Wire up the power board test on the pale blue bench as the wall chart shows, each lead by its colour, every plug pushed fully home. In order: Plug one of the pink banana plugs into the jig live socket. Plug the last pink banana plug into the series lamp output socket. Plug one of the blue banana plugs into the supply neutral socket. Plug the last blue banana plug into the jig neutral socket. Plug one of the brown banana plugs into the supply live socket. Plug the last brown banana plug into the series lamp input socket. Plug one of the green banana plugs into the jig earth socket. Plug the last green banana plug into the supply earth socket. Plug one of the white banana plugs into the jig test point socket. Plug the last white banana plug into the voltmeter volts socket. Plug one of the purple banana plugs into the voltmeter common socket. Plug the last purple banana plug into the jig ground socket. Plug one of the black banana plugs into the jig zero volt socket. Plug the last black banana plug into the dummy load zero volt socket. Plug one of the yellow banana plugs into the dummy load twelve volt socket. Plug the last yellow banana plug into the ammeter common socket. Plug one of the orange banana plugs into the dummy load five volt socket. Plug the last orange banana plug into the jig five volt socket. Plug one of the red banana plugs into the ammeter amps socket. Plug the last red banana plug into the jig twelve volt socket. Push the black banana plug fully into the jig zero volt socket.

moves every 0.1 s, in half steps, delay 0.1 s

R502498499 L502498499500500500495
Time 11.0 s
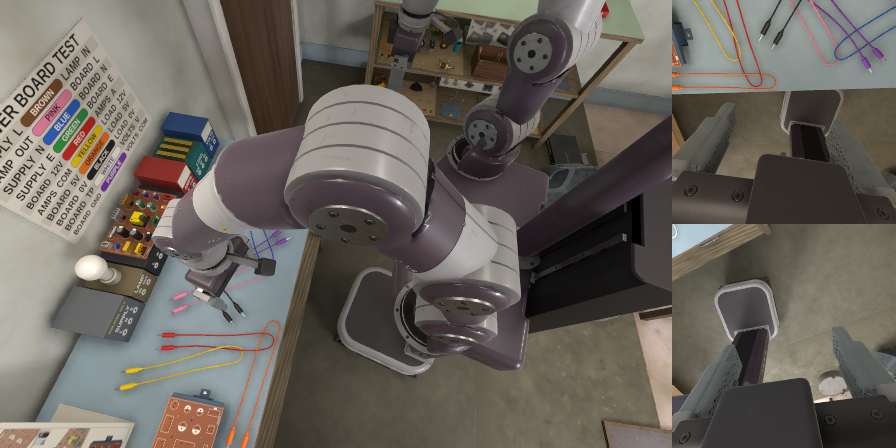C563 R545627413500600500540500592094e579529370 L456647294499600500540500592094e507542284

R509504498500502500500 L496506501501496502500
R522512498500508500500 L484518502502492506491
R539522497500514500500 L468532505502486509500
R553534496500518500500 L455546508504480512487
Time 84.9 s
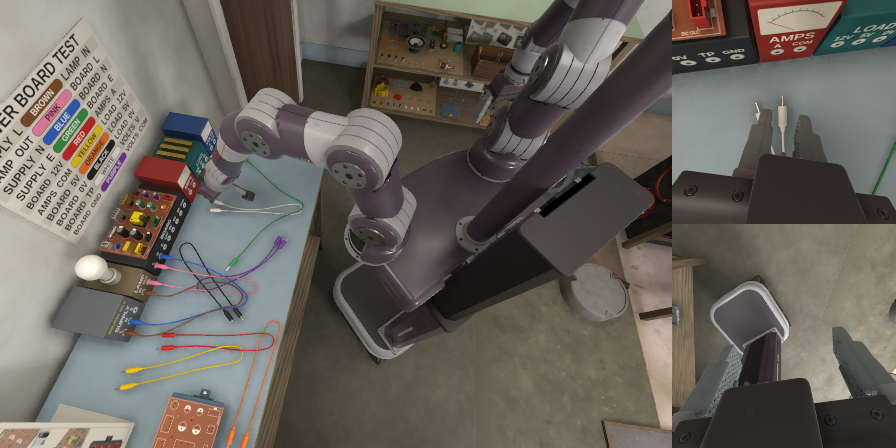C563 R621663422500600500597500524094e609549385 L417699381457587525550500587025e479594348

L537498598500512500500
L540500599502514499500
L539504597502514499503
L536510587502512499500
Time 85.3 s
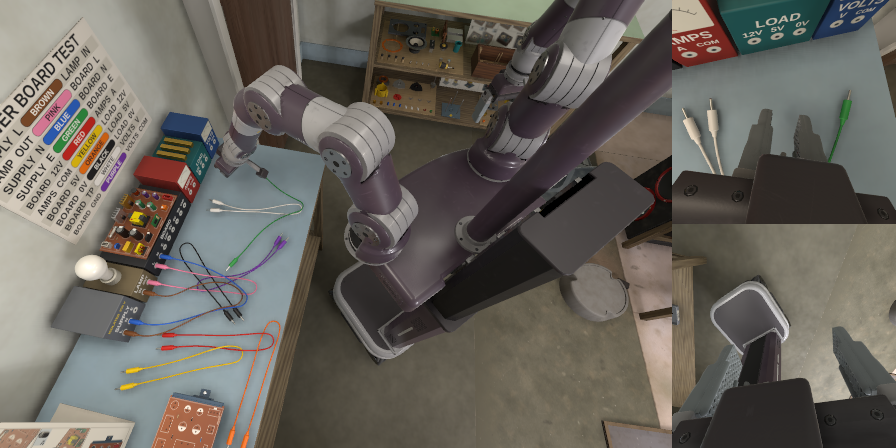C563 R621663422500600500597500524094e609549385 L425699403459587529558500581025e480593362

L531514575501510502495
L522512554501506502500
L513510533503504500500
L507504515
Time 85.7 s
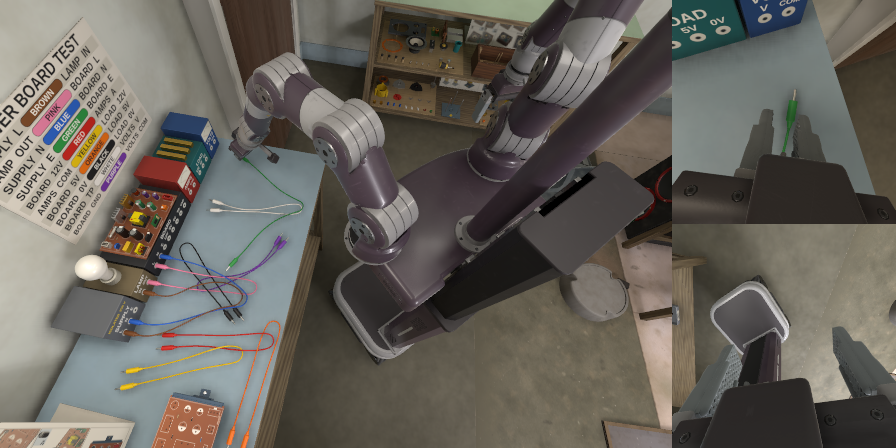C563 R621663422500600500597500524094e609549384 L431703418461587531563500578023e482597370

hold
L500498500
hold
hold
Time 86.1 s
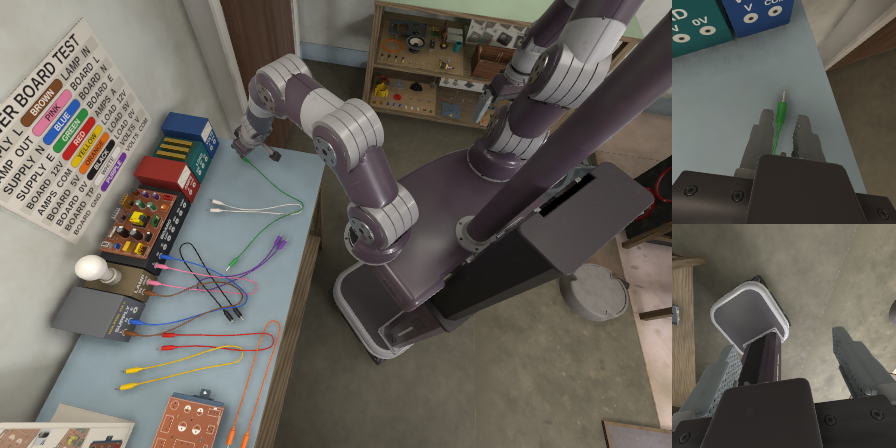C563 R621663422500600500597500524094e609549384 L432703419461586532563500577023e482597370

L500498497
hold
hold
hold
hold
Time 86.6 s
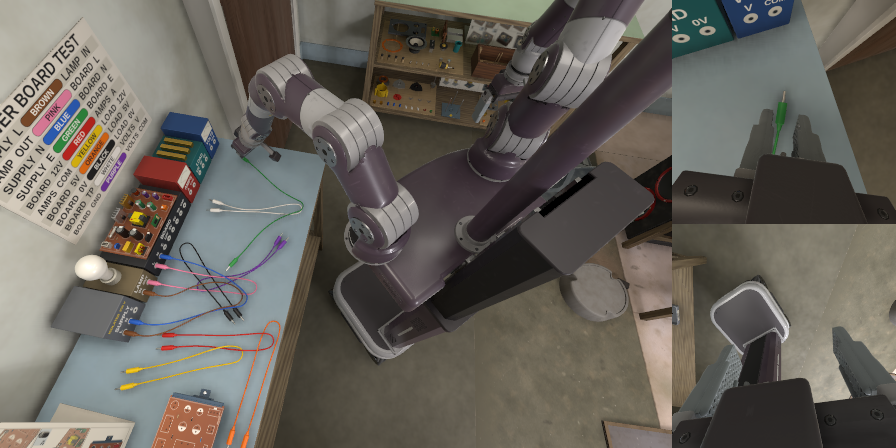C563 R621663422500600500597500524094e609549384 L432703419461586532563500577023e482597370

hold
L500500497
hold
L500498497
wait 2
L497508502
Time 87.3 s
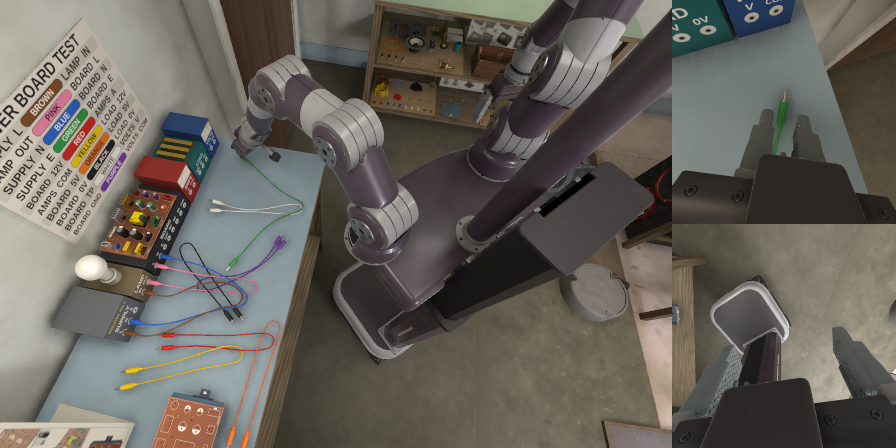C563 R621663422500600500597500524094e609549385 L432703419461586532563500577023e482597370

L494522505
L494534505499500498500
L494538505
L495532504
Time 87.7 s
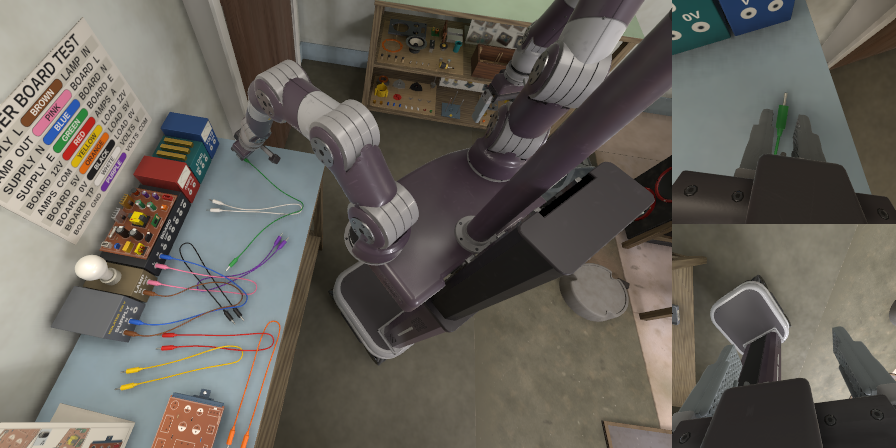C563 R621663422500600500597500524094e609549385 L430710420462587531563500577023e480604372

L499522498
L500512497
L502506499
hold
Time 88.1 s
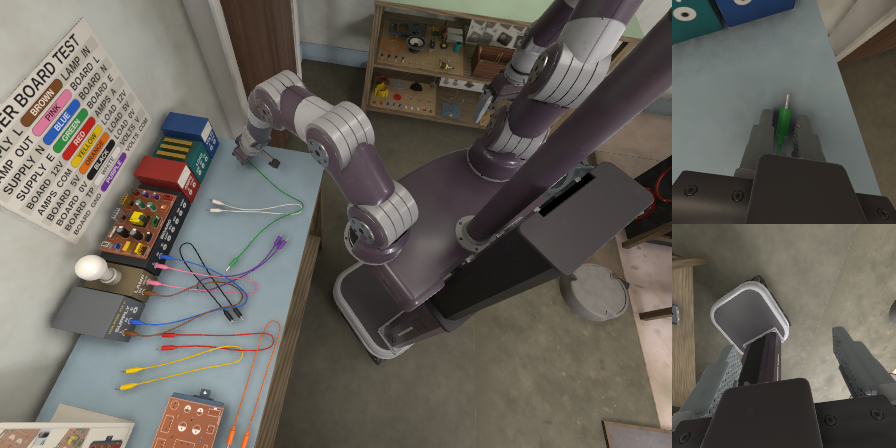C563 R621663422500600500597500524094e609549384 L430714420462587532563500577023e480608372

hold
L502498499500498500477
hold
hold
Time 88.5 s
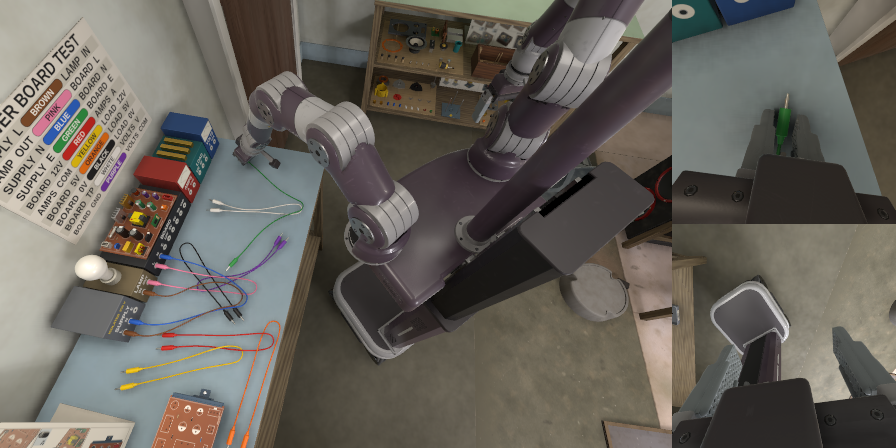C563 R621663422500600500597500524094e609549385 L430714420461587531563500578010e480608372

L499498498
L499496498
L502492499
L502490499
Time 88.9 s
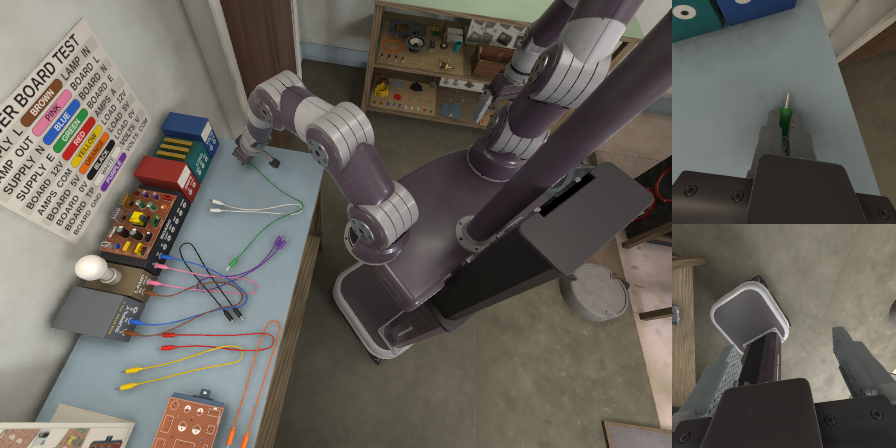C563 R621663422500600500597500524094e609549384 L430713420461587531563500578010e480607372

hold
hold
hold
L505482493
L511460488
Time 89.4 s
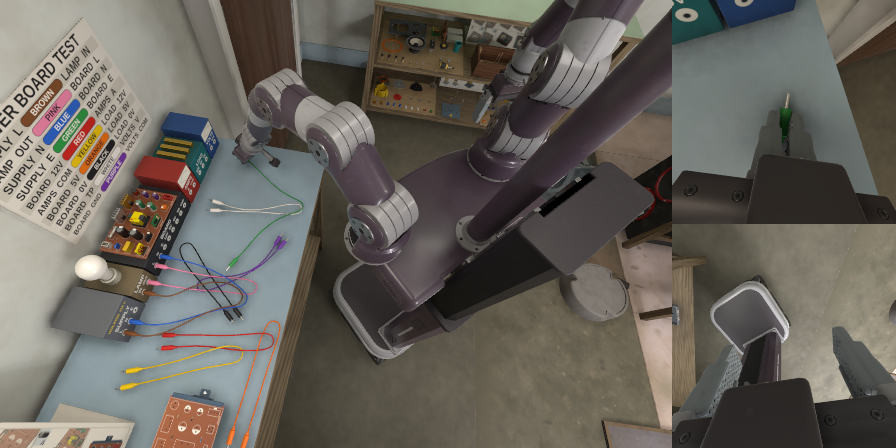C563 R621663422500600500597500524094e609549384 L430713420461587531563500578010e480605372

L517438479500498500500
L519422469500496500500
L517410461500492500500
L517406454500490500500
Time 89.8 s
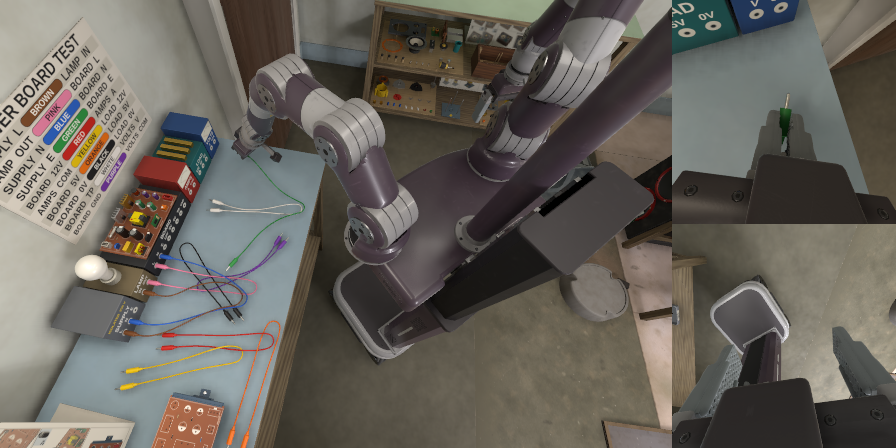C563 R621663422500600500597500524094e609549385 L433698416460586531561500579010e485589367

L515406448499488498500
L511412443499488498500
L502426429497488500500
L493438414497486500500
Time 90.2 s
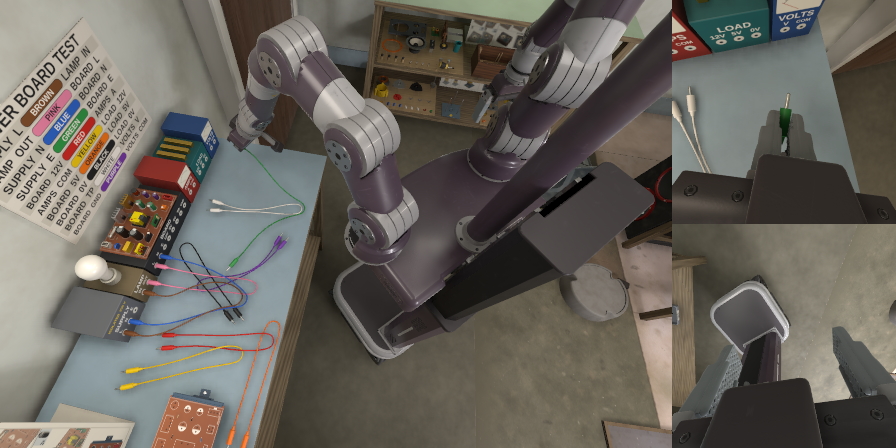C563 R621663422500600500597500524094e609549385 L435678404458586528554499584010e489570358

L484456403499484498500
L476470396499484498500
L471484396500486500500
L468494395498486501500
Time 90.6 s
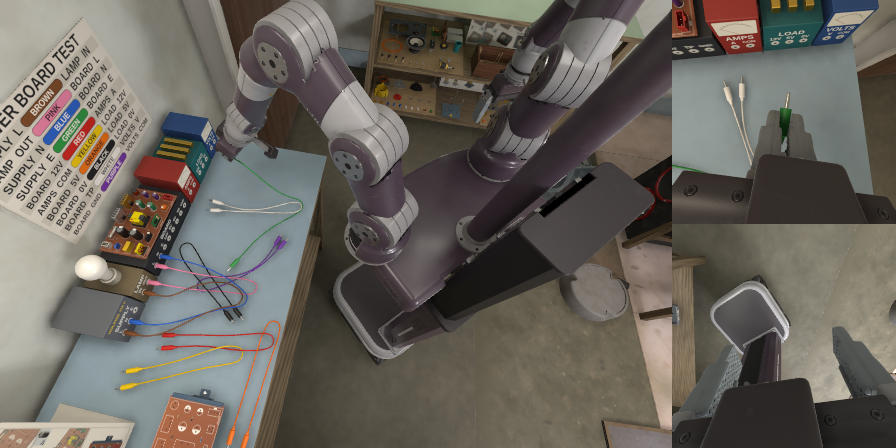C563 R621663422500600500597500524094e609549385 L431669383455587523545499589010e491563345

L467500394497486500500
L465506395497486500500
L462516397500486500500
L457522401500486500500
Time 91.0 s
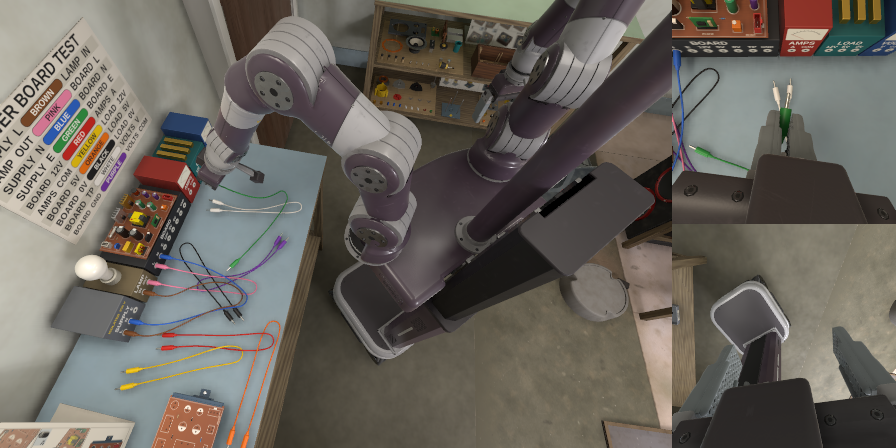C563 R621663422500600500597500524094e609549385 L423669361453587518536499593010e489565334

L454530406498486501500
L450542415498486501500
L450556430498488501500
L446570445498490501500
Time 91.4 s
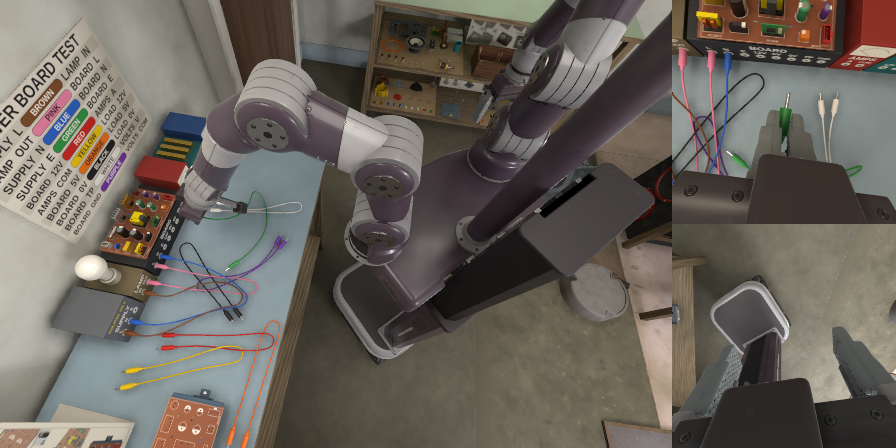C563 R621663422500600500597500524094e609549385 L413678342452587514526499596010e482575326

L446580461498492501500
L448584473500494503500
L452580482500494503500
L460570488
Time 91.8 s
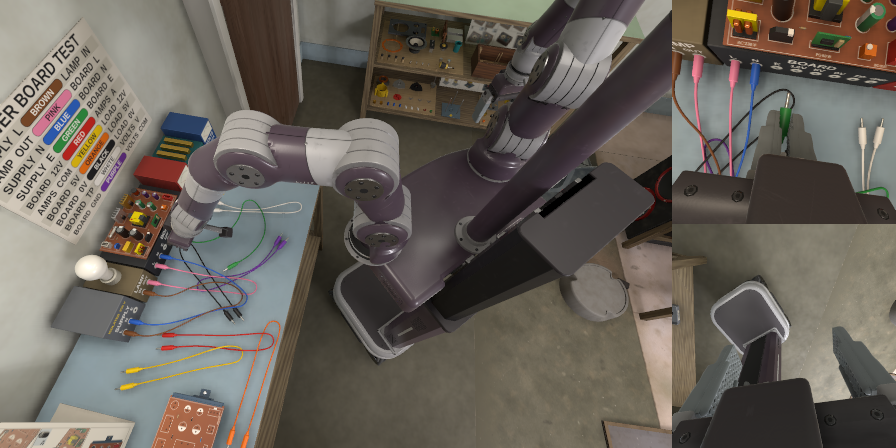C563 R621663422500600500597500524094e609549385 L400698333452587511521499598010e471593324

L471550495
L482532499
L491514502
hold
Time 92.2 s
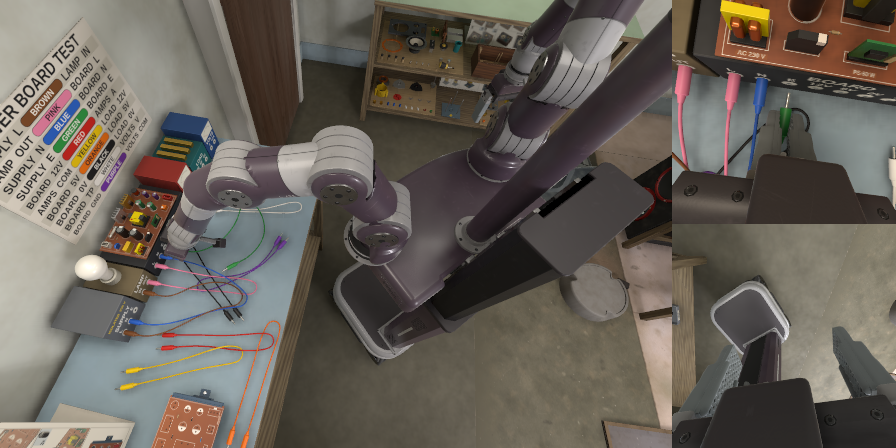C563 R621663422500600500597500524094e609549385 L395707333451587510520500598010e467602324

hold
hold
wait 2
L500498500
L497498500
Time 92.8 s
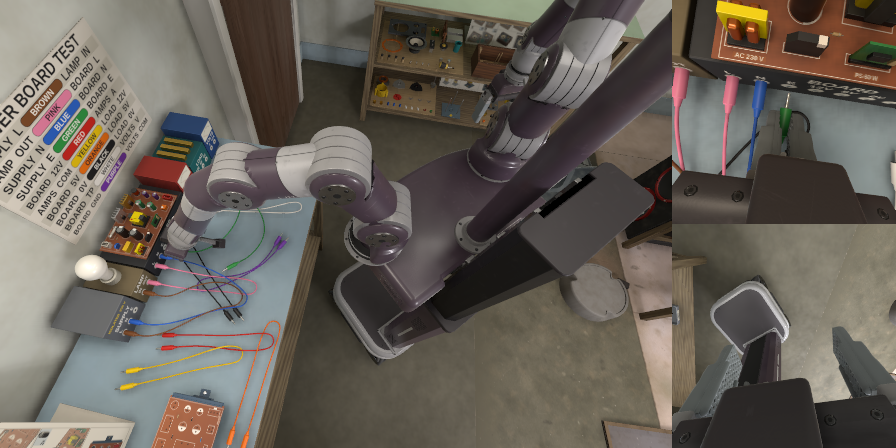C563 R621663422500600500597500524094e609549385 L395706333451586510520500598010e467602324

L493498501
L491498502
L491498502
L491498502
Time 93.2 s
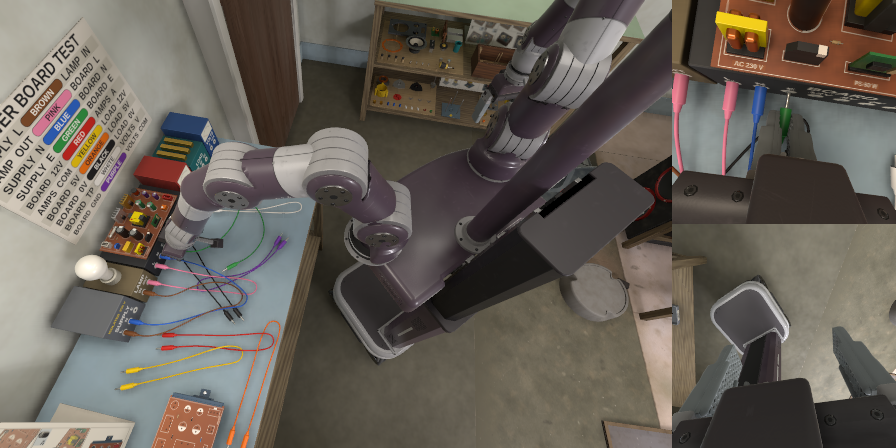C563 R621663422500600500597500524094e609549385 L393706333451587510520500598010e465602325

L491498502
L490496503
L487496503
L485496504
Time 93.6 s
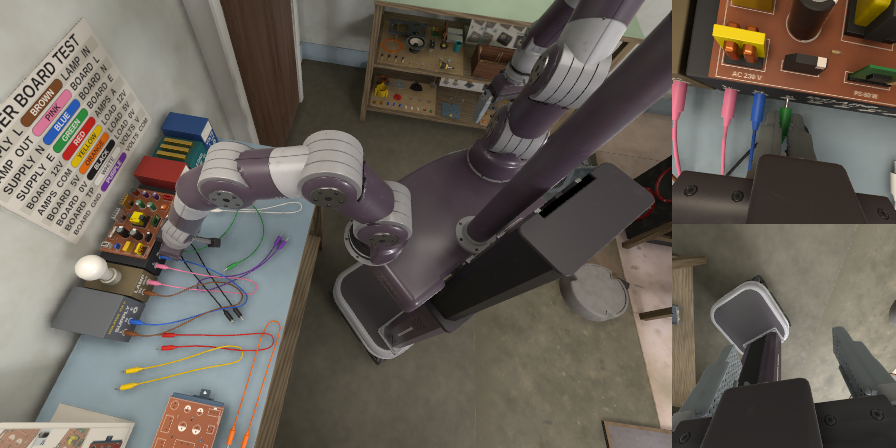C563 R621663422500600500597500524094e609549385 L391707334451587510520500598010e462602325

L487496503
L484496502
L480496503
hold
